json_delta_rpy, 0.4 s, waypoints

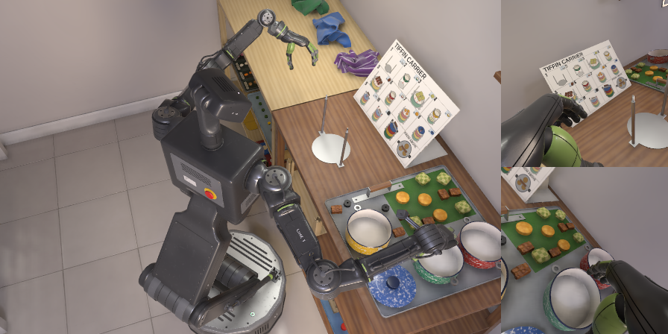R 206 -675 976, -1 2 -100, 96 -28 -2, 96, tips 15 -23 117, 21 112 120, 4 114 121, -13 113 118, -28 108 100. L 606 39 1068, -23 -39 -89, -60 78 -19, 71, tips 15 -4 124, 21 -89 126, 4 -90 125, -12 -91 122, -28 -94 107. Base. Camera -630 -669 2286, 47 38 -80, 59 -81 -4

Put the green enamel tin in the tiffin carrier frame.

{"right": {"position": {"x": 36.2, "y": -27.4, "z": -55.6}, "rotation": {"roll": -0.2, "pitch": -0.1, "yaw": 0.0}, "thumb": {"thumb_x": 0.0, "thumb_y": 8.2, "thumb_z": 5.0}, "index": {"index_x": 0.0, "index_y": -15.7, "index_z": 4.9}, "middle": {"middle_x": 0.0, "middle_y": -15.2, "middle_z": 4.2}, "ring": {"ring_x": 0.0, "ring_y": -13.4, "ring_z": 3.1}, "little": {"little_x": -0.1, "little_y": -9.8, "little_z": 6.3}}, "left": {"position": {"x": 0.6, "y": -0.4, "z": -0.3}, "grip": 0.64, "thumb": {"thumb_x": 0.0, "thumb_y": -5.4, "thumb_z": 0.0}, "index": {"index_x": 0.0, "index_y": 3.8, "index_z": 0.0}, "middle": {"middle_x": 0.0, "middle_y": 4.5, "middle_z": 0.0}, "ring": {"ring_x": 0.0, "ring_y": 5.0, "ring_z": 0.0}, "little": {"little_x": 0.6, "little_y": 8.0, "little_z": 2.2}}, "base": {"forward": -0.1, "left": 0.1, "turn_left": 0.0}}
